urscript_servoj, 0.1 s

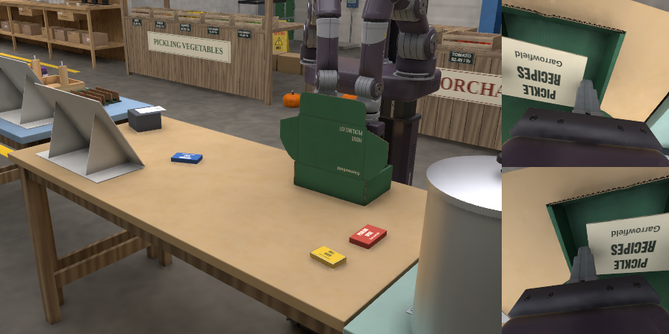R joints -39 56 -4 113 -5 16 42, 354 43 111, -1 -4 -100, -3 100 -4, 0. L joints 1 40 18 121 -10 2 10, 357 199 113, -1 1 -100, -3 100 1, 0. Torso joints 787. Base. Camera 1668 922 662, -69 -62 -36, -67 74 0
servoj([-0.6816, 0.9756, -0.0622, 1.9793, -0.0916, 0.2759, 0.7417]) # right
rq_move(255) # right
servoj([0.0256, 0.7026, 0.3057, 2.1036, -0.1797, 0.0389, 0.1795]) # left
rq_move(255) # left
set_torso([0.787])
set_base([0.000, 0.000, 0.0000])

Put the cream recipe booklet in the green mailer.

servoj([-0.6854, 1.0639, -0.0367, 1.9167, -0.0723, 0.2056, 0.7225]) # right
servoj([0.0249, 0.7969, 0.3676, 2.0254, -0.0173, -0.0389, 0.0223]) # left
rq_move(241) # left
set_base([0.000, 0.000, -0.0001])
